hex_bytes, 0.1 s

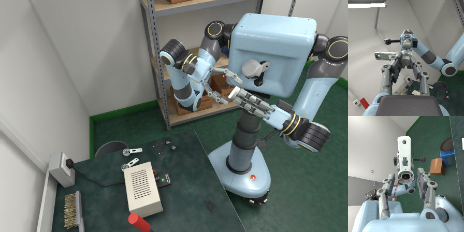R 149 399 494, 78 34 -53, -56 76 -33, 56. L 167 405 482, -81 -30 50, 28 54 79, 19. Camera 942, -5 70 71, 100 8 0

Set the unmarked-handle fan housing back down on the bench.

7F88047FD800800800AF4800800800800800800E7C
